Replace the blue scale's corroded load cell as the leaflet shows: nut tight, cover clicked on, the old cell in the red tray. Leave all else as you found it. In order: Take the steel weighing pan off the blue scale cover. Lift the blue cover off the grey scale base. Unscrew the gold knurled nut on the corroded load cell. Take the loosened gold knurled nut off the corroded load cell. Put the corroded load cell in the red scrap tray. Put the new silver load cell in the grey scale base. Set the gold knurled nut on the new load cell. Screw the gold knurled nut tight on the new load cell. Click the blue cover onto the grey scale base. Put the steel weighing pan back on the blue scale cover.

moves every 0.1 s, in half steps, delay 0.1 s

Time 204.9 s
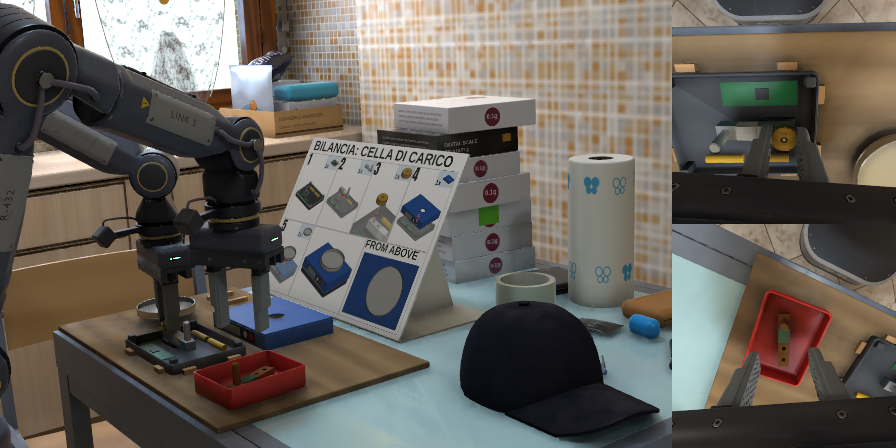C512 R467594542500600500410500544048e424506483 L433609594500600500480500598022e367508589

L497500499500612500500e499506524
L497500499502612499500
L497500499502614499500
L498500501501610502500
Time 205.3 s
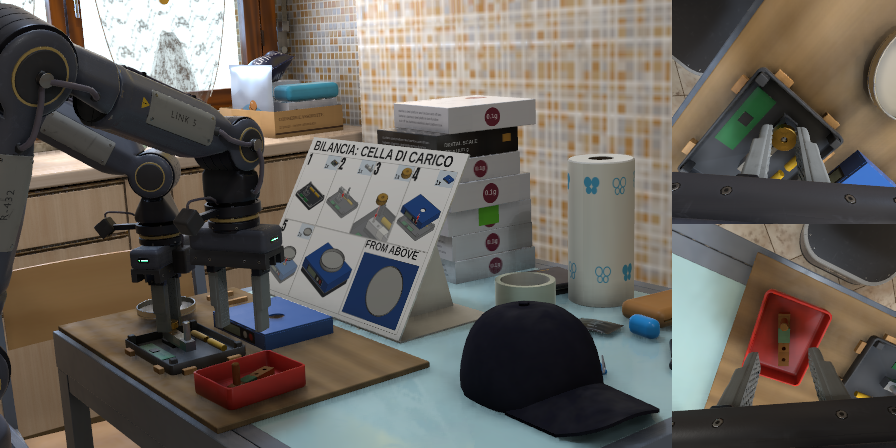C512 R467594542500600500410500544048e424506483 L433609594500600500557500582022e366509595

L498500501503614501500
L498500501502614499500
L497500499500612500500
L497500499500612500500
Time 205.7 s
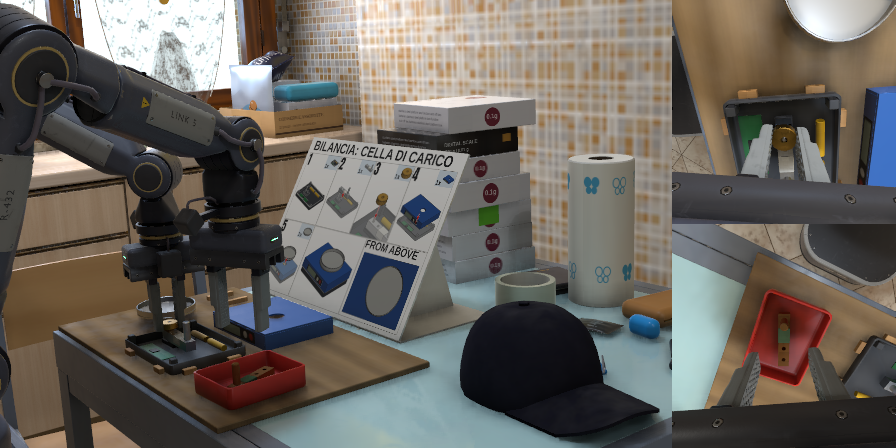C512 R467594542500600500410500544048e424506483 L433609594500600500597500525022e366511601

L497500499500612500500
L497500499500610500500
L497500499500610500500
L497500499500614500500
